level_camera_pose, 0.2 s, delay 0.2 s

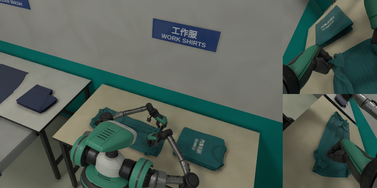R 102 1459 1128, 0 100 0, -82 0 57, 0, tips 13 50 123, 22 50 126, 3 49 126, -12 47 122, -28 49 109. L 188 1460 1298, 1 100 4, -97 0 26, 0, tips 15 -35 123, 21 -49 125, 5 -44 124, -12 -47 122, -28 -49 109. Base. Camera 2336, 1 65 76, 100 -2 0
R525865532500600500418500557000t500500500i500500500m500500500r500500500l500500500 L547865574501600504403500526000t500500500i500500500m500500500r500500500l500500500 B500500500

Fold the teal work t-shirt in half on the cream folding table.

R523861533t501494500i500501501m500502500r500504500l500504500 L544861576501600504403500526000t506463479i497523488m500509494
